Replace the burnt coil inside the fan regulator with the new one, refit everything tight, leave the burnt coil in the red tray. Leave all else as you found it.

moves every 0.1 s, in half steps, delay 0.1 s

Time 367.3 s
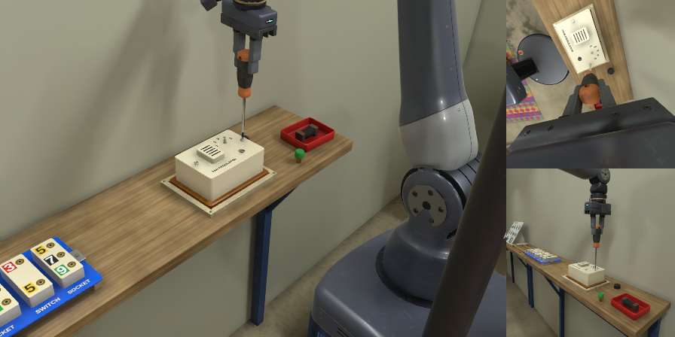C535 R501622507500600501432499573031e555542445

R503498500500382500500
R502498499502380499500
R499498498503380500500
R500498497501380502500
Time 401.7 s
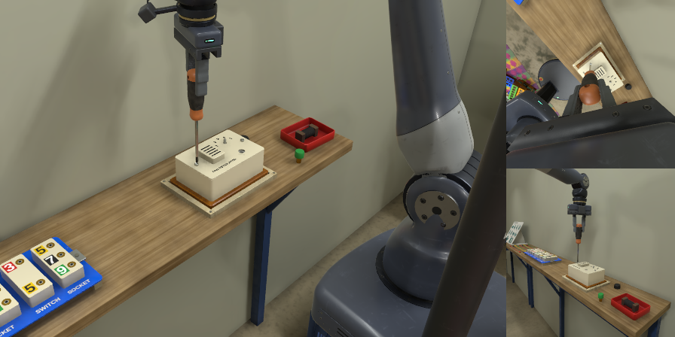C535 R479622483500600499444500583031e548542438

R503498500501382502500
R502498499501382502500
R502500499500380500500
R502498499502380499500
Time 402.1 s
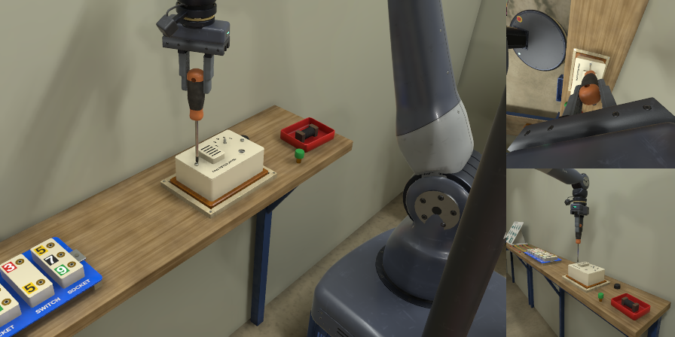C535 R479622483500600499401500510031e548542438

R502498499503380500500
R502498499501380502500
R502498499500382500500
R503500500500382500500
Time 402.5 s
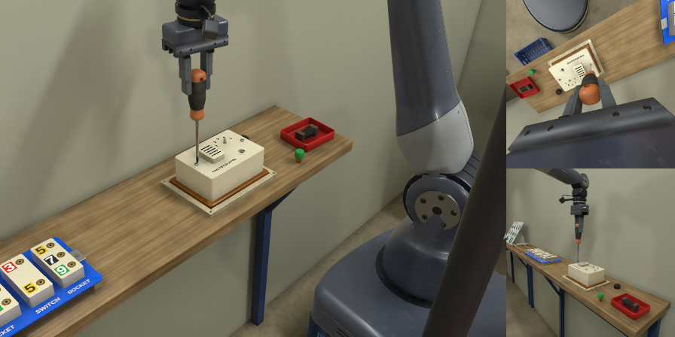C535 R478622482500600500430500429031e547542438

R503500500501380502500
R502498499501378502500
R502498499503382500500
R502498499503382500500
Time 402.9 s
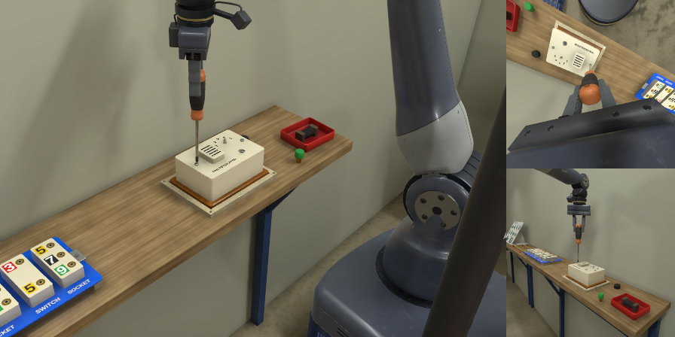C535 R478622482500600500510500401031e547542438

R504498499501380502500
R504498499501380502500
R504498499503380500500
R503498500502382499500
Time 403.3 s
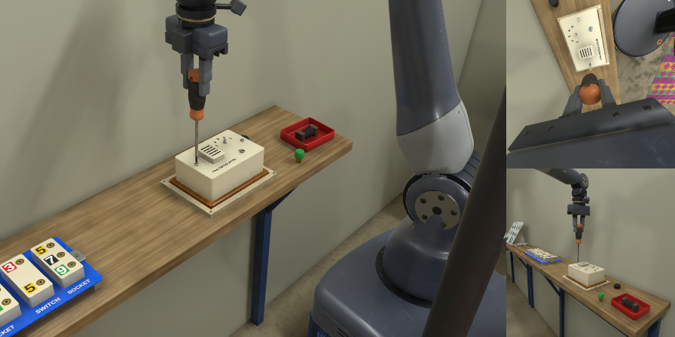C535 R479622482500600500577500437031e548542437

R503498500500382500500
R503500500501390502500
R504506499501430502500
R503512500
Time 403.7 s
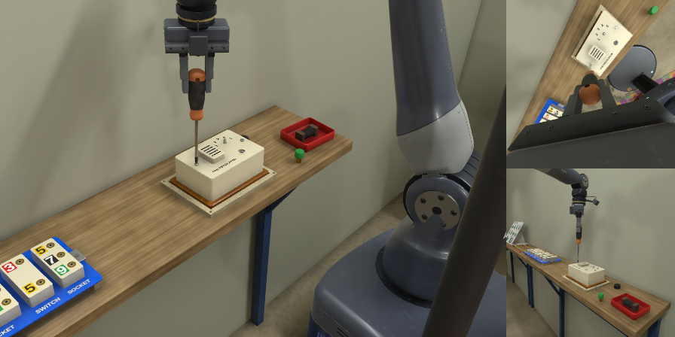C535 R479623482500600500597500524031e548542437

R501510502500496500500
R502508499
hold
hold
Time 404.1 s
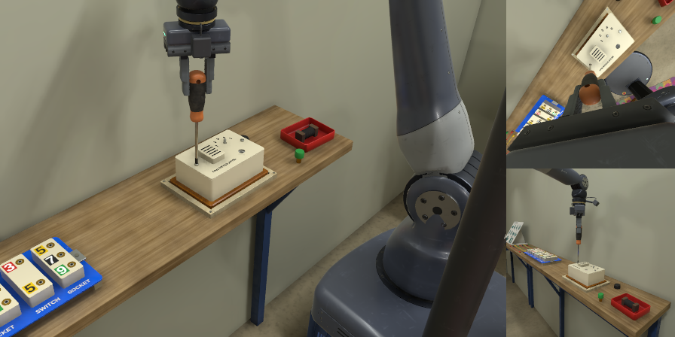C535 R479623482499600500596500529031e548542437

R500508500499550498500
R500508500497598500500
R501506502497620500500
R503506500498622501500
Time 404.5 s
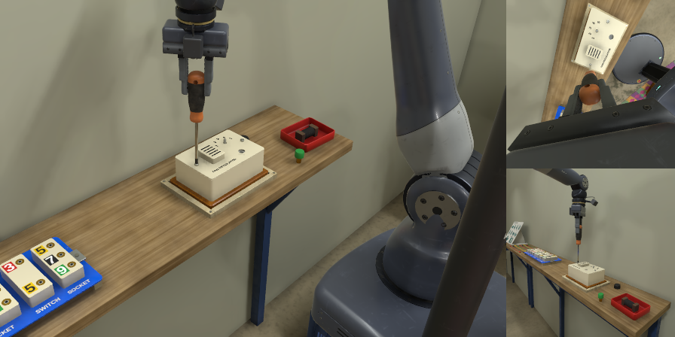C535 R479624482500600500600500495031e547542437

R500506500500620500500
R500506500499620498500
R501506502499620498500
R502506503497620500500
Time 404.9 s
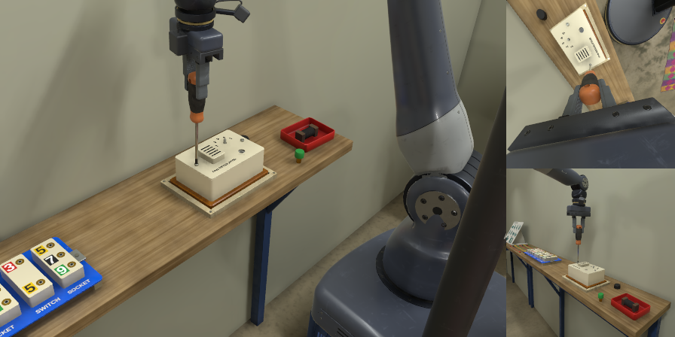C535 R478624482500600500549500413031e547542437

R502506503499622498500
R501506502499622498500
R503506500499620498500
R504506502499620498500
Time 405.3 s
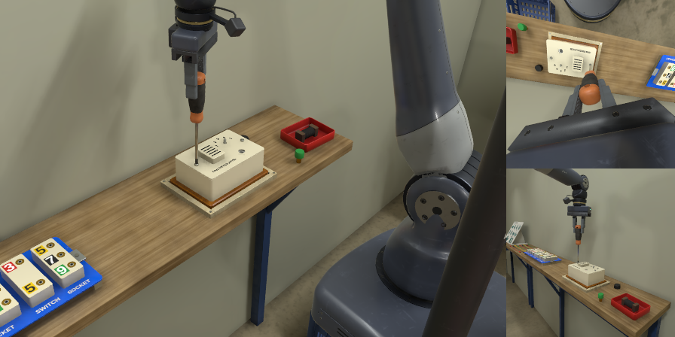C535 R478624482500600500474500403031e547543438

R504506502499622498500
R504506502499622498500
R504506502499620498500
R506506501499620498500
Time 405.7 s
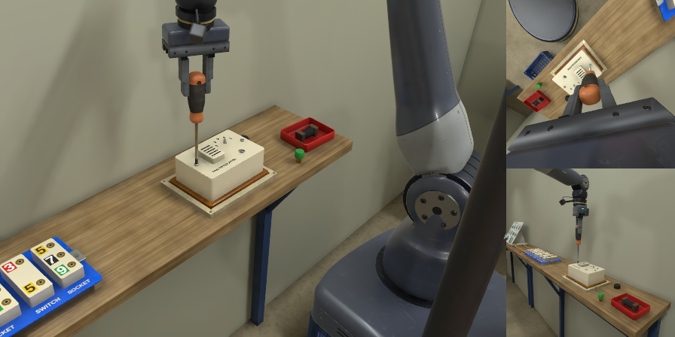C535 R478624483499600500405499469031e547542438

R504506499499622498500
R504506499499620498500
R503506500498620497500
R504506499496622498500
